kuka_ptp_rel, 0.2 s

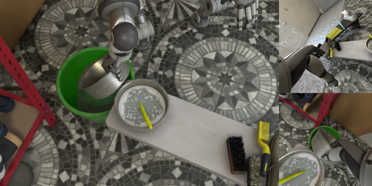R joints 32 12 15 99 3 -88 132, 493 -375 132, 37 19 -91, -71 -57 -41, 0, tips 13 39 105, 18 49 106, 2 48 105, -11 50 101, -22 57 91. L joints 43 -2 -49 124 -33 -92 38, 542 -51 334, 0 0 -100, -100 0 0, 81, tips 13 10 103, 18 -89 104, 3 -89 105, -11 -90 102, -24 -88 86. Torso joints 20. Camera 971 -497 1052, -40 16 -90, 40 92 -1

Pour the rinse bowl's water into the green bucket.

R: PTP_REL {A1 -2.69, A2 -0.26, A3 2.62, A4 1.26, A5 4.03, A6 4.28, A7 -1.88}
R: SET_ring({ring_x 0.3, ring_y -0.9, ring_z 0.0})
R: SET_little({little_x 0.3, little_y -1.5, little_z 0.0})
